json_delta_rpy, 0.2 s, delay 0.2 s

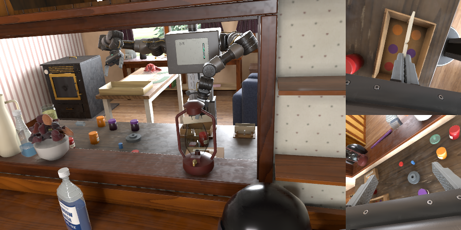R 446 -428 391, 80 14 -58, -12 -91 -39, 110. L 493 69 108, -1 -30 -96, -100 3 0, 2. Camera 2031 355 753, -89 -25 -37, -23 97 -10

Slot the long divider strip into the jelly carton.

{"left": {"position": {"x": -0.2, "y": 0.1, "z": -0.5}, "grip": 0.00}}
